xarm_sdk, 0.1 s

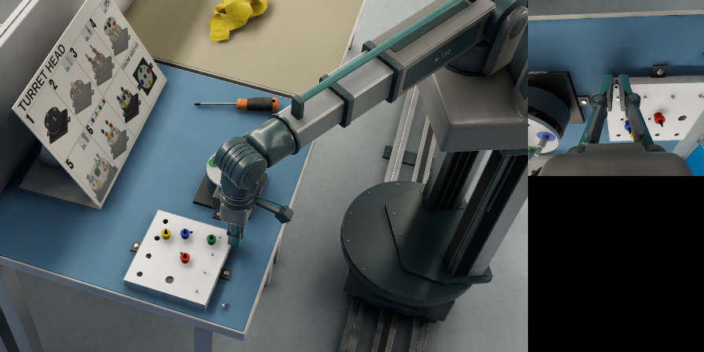R 598 363 841, 0 0 -100, 40 92 0, 8. Camera 724 1187 2065, -13 -62 -78, -99 12 7
arm.set_servo_cartesian([597.6, 363.3, 840.6, 180.0, -0.2, 156.6])
arm.set_gripper_position(71)

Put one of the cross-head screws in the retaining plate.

arm.set_servo_cartesian([590.3, 354.9, 863.6, 180.3, 0.1, 161.1])
arm.set_gripper_position(62)
